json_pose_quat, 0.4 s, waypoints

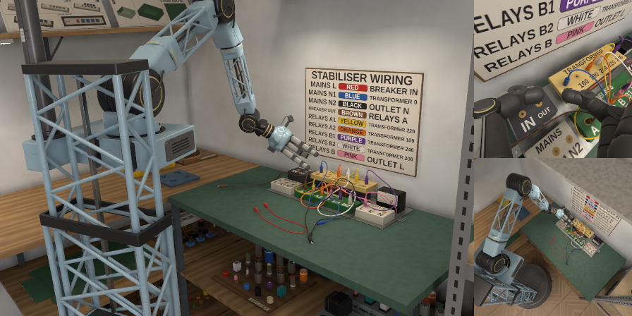R 800 -244 987, 40 -72 -57, -86 -51 3, 25, tips 0 -25 158, 30 125 157, 0 23 160, -30 122 159. Camera -857 -792 1505, 85 45 -29, 45 -89 -5
{"arm": {"position": [0.800, -0.244, 0.987], "rotation": [0.243, 0.773, -0.430, 0.397], "gripper": 0.025, "thumb": [0.000, -0.025, 0.158], "index": [0.030, 0.125, 0.157], "middle": [0.000, 0.023, 0.160], "ring": [-0.030, 0.122, 0.159]}}

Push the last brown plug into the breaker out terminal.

{"arm": {"position": [0.777, -0.168, 0.996], "rotation": [0.184, 0.820, -0.469, 0.270], "thumb": [0.000, -0.026, 0.158], "middle": [0.000, 0.024, 0.160], "ring": [-0.030, 0.126, 0.155]}}
